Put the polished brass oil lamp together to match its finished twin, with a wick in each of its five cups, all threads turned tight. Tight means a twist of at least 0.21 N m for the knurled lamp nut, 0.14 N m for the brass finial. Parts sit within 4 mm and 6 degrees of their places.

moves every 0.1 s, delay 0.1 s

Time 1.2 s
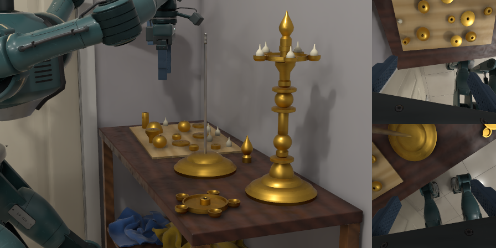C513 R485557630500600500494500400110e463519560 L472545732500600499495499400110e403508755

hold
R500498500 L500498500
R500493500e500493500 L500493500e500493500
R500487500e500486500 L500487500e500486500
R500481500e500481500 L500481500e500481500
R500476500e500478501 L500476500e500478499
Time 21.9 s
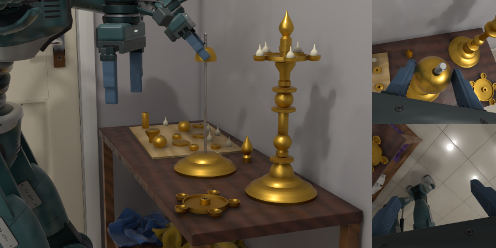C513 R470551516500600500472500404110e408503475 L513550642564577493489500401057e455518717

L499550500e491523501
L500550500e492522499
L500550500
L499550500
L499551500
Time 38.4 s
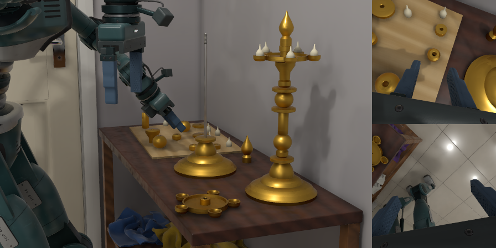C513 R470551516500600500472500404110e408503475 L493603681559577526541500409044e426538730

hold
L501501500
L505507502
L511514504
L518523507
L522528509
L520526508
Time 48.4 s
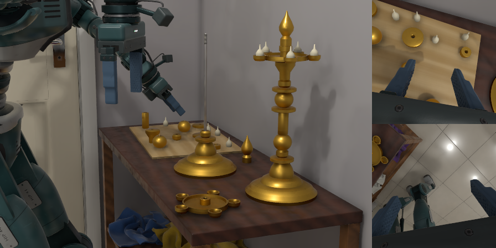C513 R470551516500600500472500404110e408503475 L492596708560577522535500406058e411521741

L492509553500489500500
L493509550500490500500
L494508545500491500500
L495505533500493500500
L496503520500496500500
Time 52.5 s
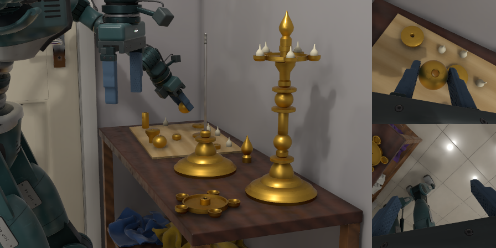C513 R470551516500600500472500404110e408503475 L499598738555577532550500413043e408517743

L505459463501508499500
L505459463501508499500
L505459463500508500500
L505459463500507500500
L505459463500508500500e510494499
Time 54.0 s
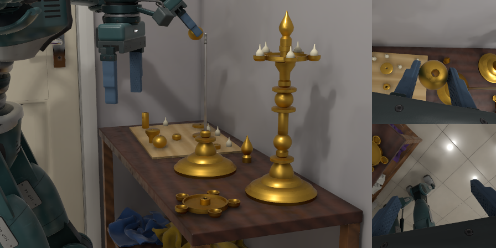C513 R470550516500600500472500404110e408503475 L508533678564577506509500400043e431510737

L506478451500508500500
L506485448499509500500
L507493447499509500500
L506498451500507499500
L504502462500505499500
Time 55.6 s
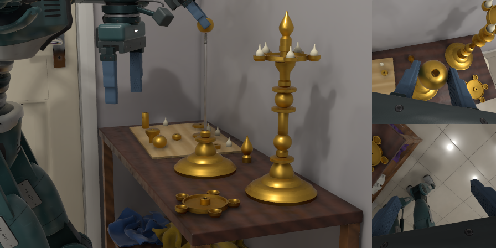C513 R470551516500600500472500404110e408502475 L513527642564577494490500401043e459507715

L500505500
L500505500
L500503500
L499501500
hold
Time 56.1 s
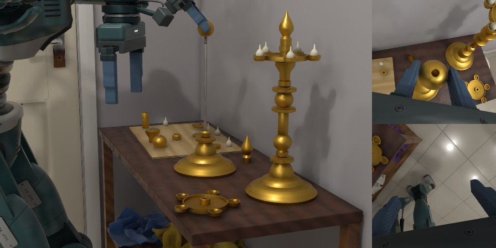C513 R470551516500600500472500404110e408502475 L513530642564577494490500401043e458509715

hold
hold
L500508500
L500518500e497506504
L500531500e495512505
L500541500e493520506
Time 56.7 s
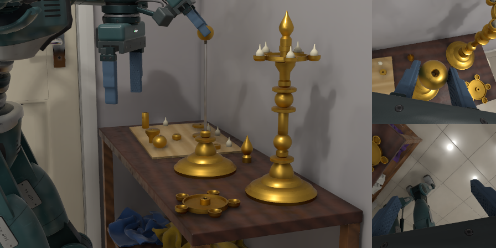C513 R470551516500600500472500404110e408503475 L513533642564577494490500401043e458510716

L500549500e492524505
L500553500e492525503
L500553500e491525503
L499553500499500500500e490525502
L499553500e491524499
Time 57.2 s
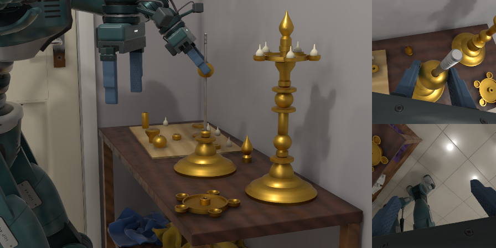C513 R470551516500600500472500404110e408503475 L513559642564577494490501401043e454522717

L500553500e492523497
L500549500
L500542500
L500531500
L500521500
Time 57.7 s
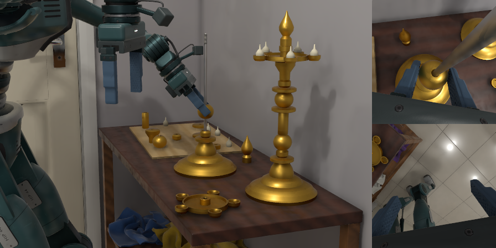C513 R470550516500600500472500404110e408503475 L513586642564577493489500401043e450534715

L500511500
L500505500500500500515
hold
hold
hold
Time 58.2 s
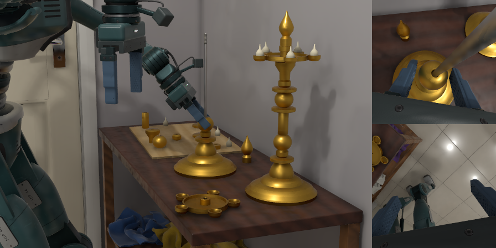C513 R470551516500600500472500404110e408503475 L513592642564576493489500401057e449537715

hold
hold
L494493501
L486484502
L478474506500499500500e496488512
L473471512500496500480
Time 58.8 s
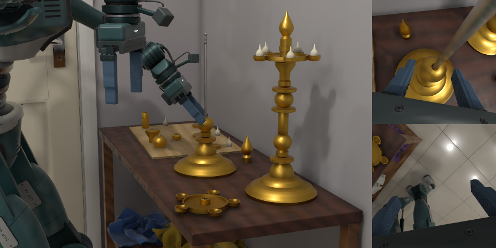C513 R470551516500600500472500404110e408503475 L509588643564576493489500401058e448536716

L475482524500490500500
L481495535500484501500
L485504540500481501500
L487507541500481500500e483497514
L487508541501481500500
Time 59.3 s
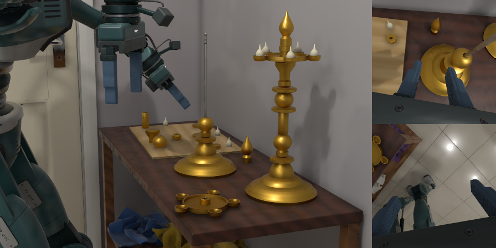C513 R470551516500600500472500404110e408503475 L498582658564577508513499401038e440533724

L488507540501481500500
L487507540500481500500
L487507540500482500500
L486507541500481501500
L486506540500481501500
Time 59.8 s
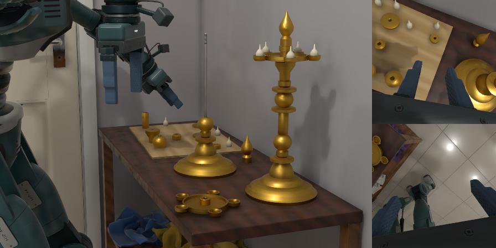C513 R470551516500600500472500404110e408503475 L491586680557577529546500411038e431532731

L486506540500481500500e485491510
L486507540500481500500
L486507540500481500500
L486507539500482500500
L486507539501482500500
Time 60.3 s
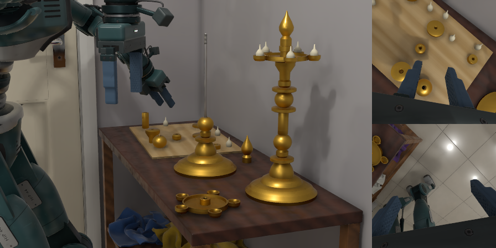C513 R470551516500600500472500404110e408503475 L483589701544577547574500432038e421528737

L485507539500481501500
L485507539500481501500
L485506539500481500500
L485506538500481500500
L485507538500481500500
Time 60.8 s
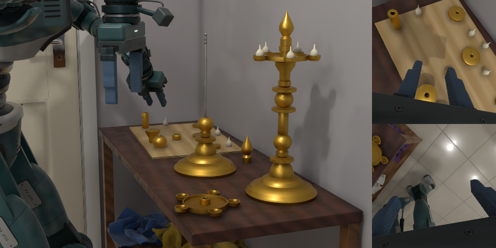C513 R470551516500600500472500404110e408503475 L475593722525577559592500462038e414523740

L485507538500482500500
L485506538500482500500
L486506535500483500500
L488506531500484500500
L492504521500489500500
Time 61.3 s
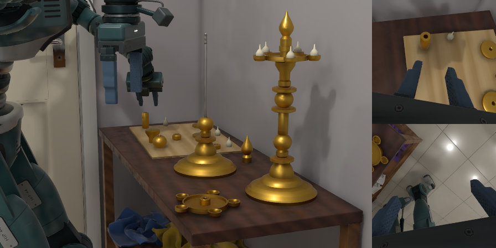C513 R470551516500600500472500404110e408503475 L466596741504577564600500494038e408519742

L496501511500495500500
L497500505500497501500
L498501505
L499501504500498500500
L498501504500498500500
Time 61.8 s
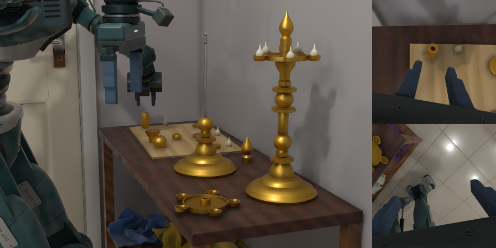C513 R470551516500600500472500404110e408503475 L464597747498577564600500503038e407518743

L498501505500497500500
L498501505
L499500503500499500500
hold
hold
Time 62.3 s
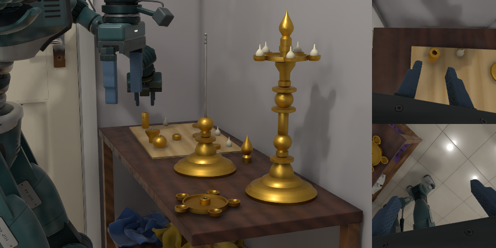C513 R470551516500600500472500404110e408503475 L463598749496577564600500507038e407518743

hold
L500507505
L499515511
L499524519e504503499
L499528523
L500525521501500499500
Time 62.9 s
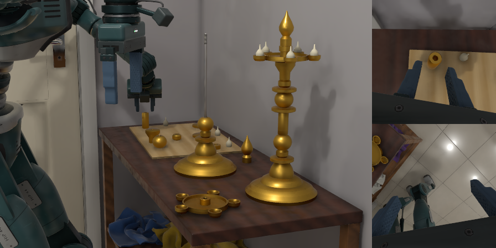C513 R470551516500600500472500404110e408503475 L463605755495577564600500507038e408519742

L498520516
L499513510
L500507506
L500503503
hold
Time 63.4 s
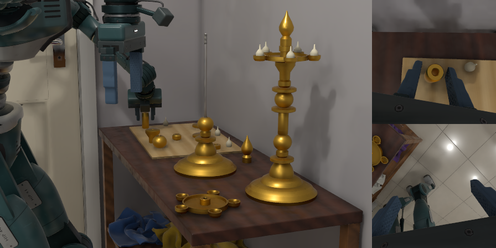C513 R470551516500600500472500404110e408503475 L463613761496576565600500507038e409522741

hold
L500500500500500500462
hold
hold
hold
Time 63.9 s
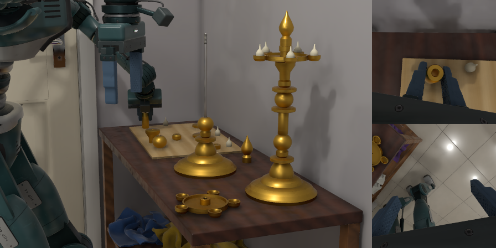C513 R470551516500600500472500404110e408503475 L462613761496576565600500507024e409522741

hold
hold
L500489499
L501477497499501500500
L506465489499505500500
L510460478500510500500
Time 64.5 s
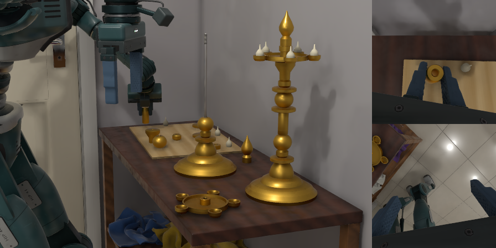C513 R470550516500600500472500404110e408503475 L463607760497577564600500505023e408520742

L514459468500515500500
L516462464500517500500
L518463462500518500500
L517463461501518500500
L517463461501518500500
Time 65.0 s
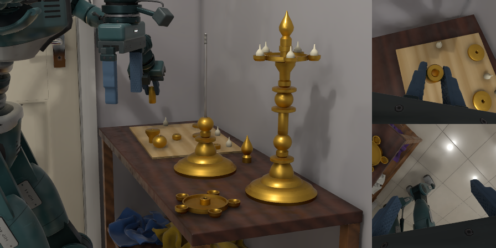C513 R470551516500600500472500404110e408503475 L471586742515577562597500476023e404513744

L517463461500518500500
L518463460500518500500
L517464460500518500500
L517464460500518500500
L517463460500518500500e518501497
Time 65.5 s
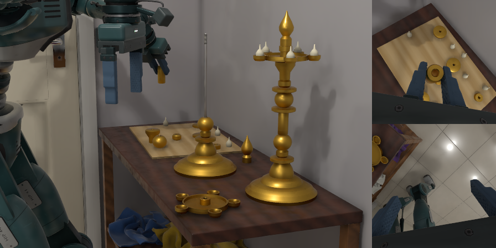C513 R470551516500600500472500404110e408503475 L481566721535577553584500446023e407512744

L517463461500517500500e522500496
L517464460500518500500
L517464460500518499500
L516463460501518499500
L516463460501518500500
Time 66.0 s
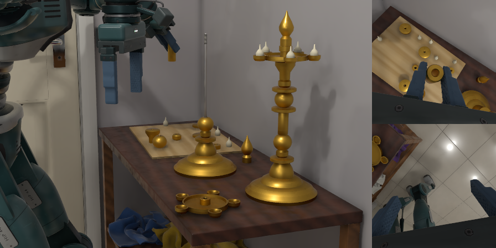C513 R470551516500600500472500404110e408503475 L490546700550577539562500421023e419513741

L517463459500518500500
L517466458500518500500
L517468456500518500500
L518473453500518500500e536492479
L519478451500519499500e533492478
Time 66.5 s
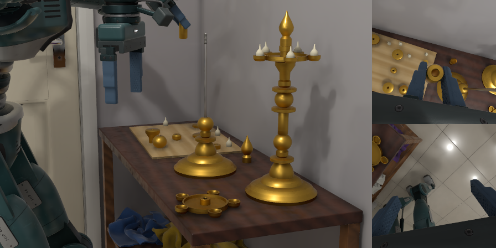C513 R470551516500600500472500404110e408503475 L499528677560577521532500405023e438512733

L519483449500519499500e532495475
L519488448499519500500e530496472
L518492449499518500500
L516497454500516499500
L512499465500511499500
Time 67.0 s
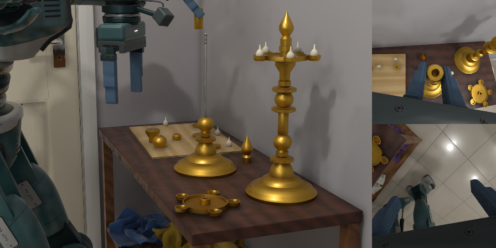C513 R471551516500600500472500404110e408502475 L510521650563577499499500400023e455509719

L508500477499507500500
L504500490499504500500
hold
hold
L500499500
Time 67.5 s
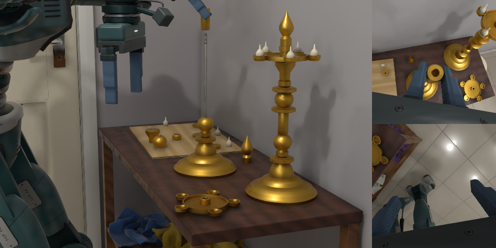C513 R470551516500600500472500404110e408503475 L513521642563577493489500401023e460509713

hold
L500501500
L500503501
L500505501
L500505500
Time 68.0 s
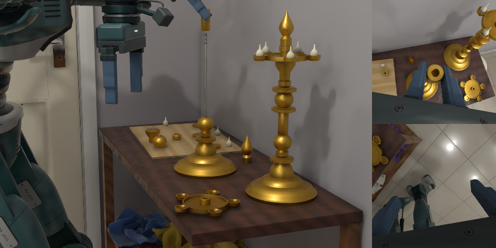C513 R470551516500600500472500404110e408503475 L513522642563577493489500401023e460510713

L500504500
L500504500
L500504500
L500504500
hold
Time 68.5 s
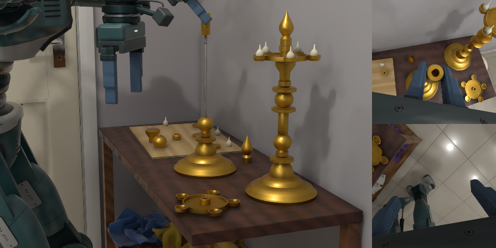C513 R470551516500600500472500404110e408503475 L513525642563577493489500401023e460511713

hold
L500500500
hold
L500501500
L500509500
L500519500
L500533500
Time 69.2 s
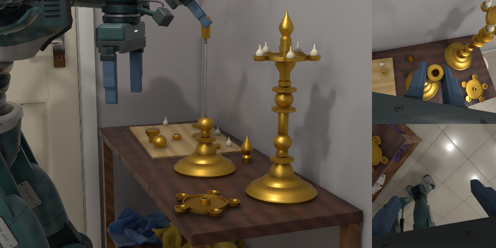C513 R470551516500600500472500404110e408503475 L513528642563577493489500401023e459512714

L500544500e491520506
L499551500e489522506
L499553500e488524505
L500555500e488525503
L500555500e488526502
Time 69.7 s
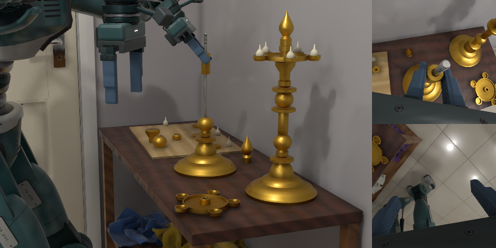C513 R470550516500600500472500404110e408502475 L513553642564577493489500401023e454523716

L500551500e489523501
L499546500e491518500
L499534500
L500522500
L500511500
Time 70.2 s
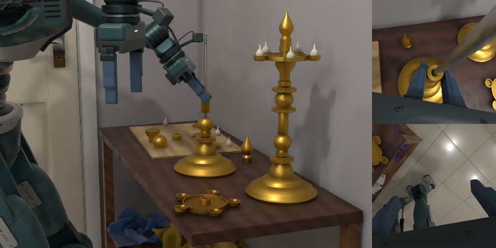C513 R470551516500600500472500404110e408503475 L513576642564577493489500401023e449534716

L500505500500500500515
L500502500
hold
hold
hold
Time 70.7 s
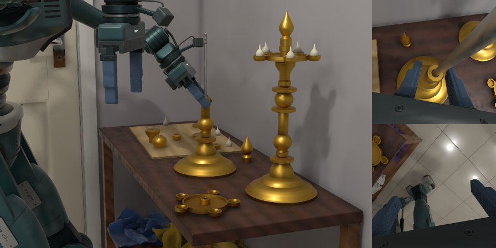C513 R470551516500600500472500404110e408503475 L513579642564577493489500401038e449536716

hold
L493493501
L486484503
L479475506500498500500
L476472512500495500532
L484483523500490500500
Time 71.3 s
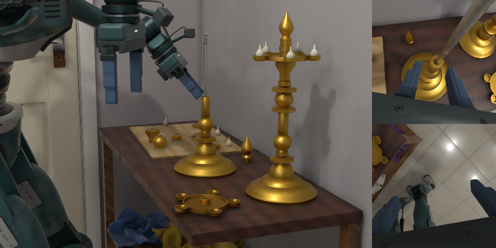C513 R470551516500600500472500404110e408503475 L506571644564577494491500400038e447534718

L495499533500484500500
L502509538500481500500e488499511
L504512538500481500500e489498510
L504513538500481501500
L504513537500481501500
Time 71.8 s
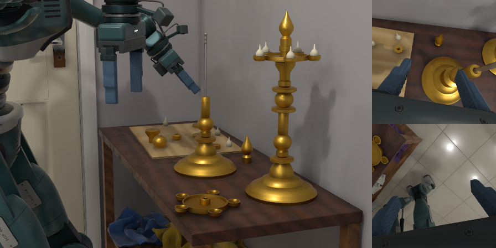C513 R470550516500600500472500404110e408503475 L504572662563577513521500402070e442532724

L503513537500481500500
L503515536500481500500
L503516535500481500500
L503517534501482500500
L502519533501482500500e496503501
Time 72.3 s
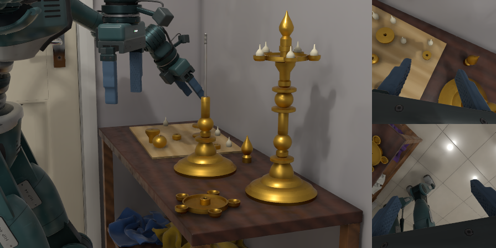C513 R470551516500600500472500404110e408503475 L506580681554577534553500415070e437534727

L502519533500481500500e497503501
L502520532500481500500e497504500
L501521531500481500500
L501521531500481500500
L501522530500482500500
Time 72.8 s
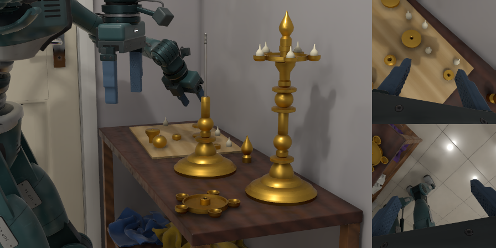C513 R470550516500600500472500404110e408502475 L506591698539577550579500439070e435536726

L501522530500482500500
L501522530500482500500
L501518525500484500500
L501515520500487500500
L500510513500492500500
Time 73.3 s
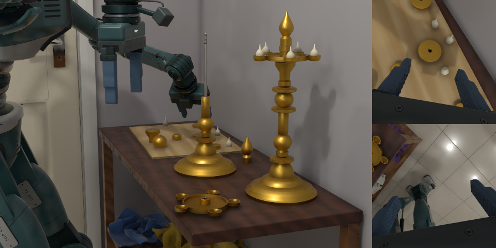C513 R470551516500600500472500404110e408502475 L507601713521577560594500466070e435541724

L500505507500496499500
L500502503
hold
hold
hold
L502506505
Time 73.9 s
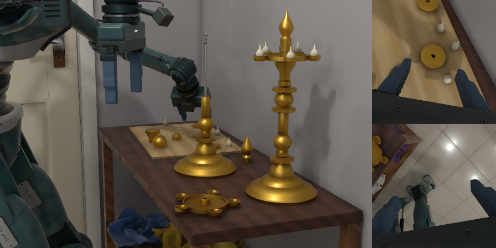C513 R470551516500600500472500404110e408502475 L506604716519577561596499472070e435542723

L504514511e502500499
L506523518500500501500
L507527522
L506526520
L505519515500500500500
